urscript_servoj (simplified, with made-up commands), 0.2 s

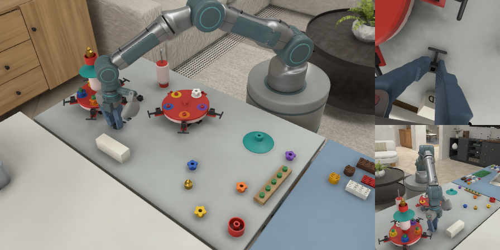R joints 33 54 63 0 61 -49, 645 -383 767, 0 0 -100, -28 96 0, 17. Torso joints 35. Base. Camera 1216 465 1640, -56 -49 -67, -64 77 -3
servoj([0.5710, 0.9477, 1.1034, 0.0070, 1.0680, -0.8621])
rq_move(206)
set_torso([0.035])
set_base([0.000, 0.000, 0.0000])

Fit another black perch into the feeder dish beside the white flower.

servoj([0.5734, 0.8981, 1.1509, 0.0093, 1.0668, -0.8610])
rq_move(254)
set_base([0.000, 0.000, 0.0001])
